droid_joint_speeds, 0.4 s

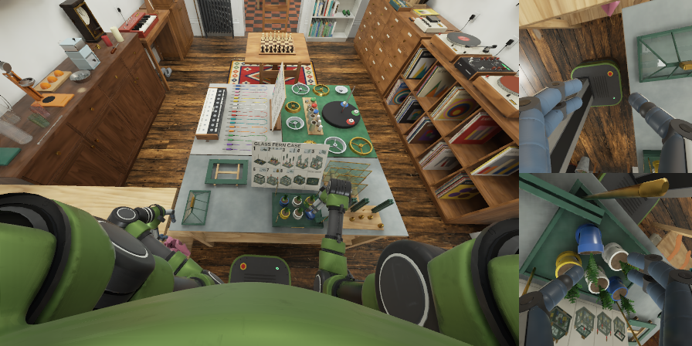R joints 12 -8 107 -6 -79 -147, 414 -264 145, -17 31 -94, -70 63 34, 52, tips 0 -35 145, 12 34 147, -12 34 147. L joints 58 -17 126 34 -101 118, 255 410 215, -14 -6 -99, 96 -26 -12, 55, tips 0 37 145, 12 -36 146, -12 -35 146. Torso joints 816. Base. Camera 99 4 986, 51 3 -86, 5 -100 0

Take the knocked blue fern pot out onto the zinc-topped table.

[-0.01, 0.03, -0.37, -0.04, 0.31, 0.07, 0.59, 0.000, 0.000, 0.000, 0.000, 0.000, 0.000, 0.000, 0.000, 0.000, 0.00, 0.00, 0.00, 0.00, 0.00, 0.00, 0.56, 0.000, 0.000, 0.000, 0.000, 0.000, 0.000, 0.000, 0.000, 0.000, 0.000, 0.000, 0.000, 0.000]
